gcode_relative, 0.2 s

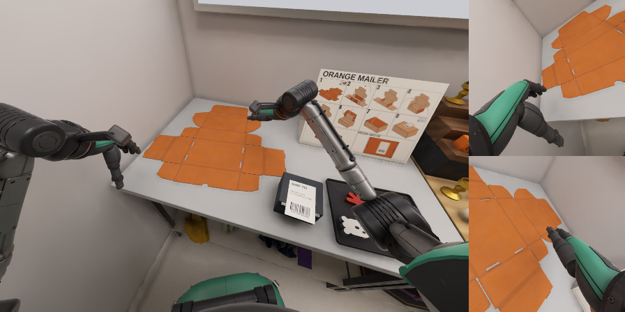R 564 -198 909, -3 -1 -100, 99 11 -3, 29, tips 55 104 75, 27 144 96, 4 153 102, -17 144 98, -39 118 91. L 444 220 947, -2 4 -100, -100 5 2, 96, tips 15 12 123, 21 -106 124, 4 -106 125, -13 -107 122, -28 -104 102. Base. Head -9 40. Camera 144 -13 1279, 66 -12 -74, -15 -99 2

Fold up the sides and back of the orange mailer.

T1 G91 G1 X-3.5 Y-19.5 Z-8.8 A-0.6 B1.3 C7.5 S29.4
T2 G91 G1 X44.0 Y-8.9 Z-13.5 A2.3 B1.3 C-3.8 S96.0
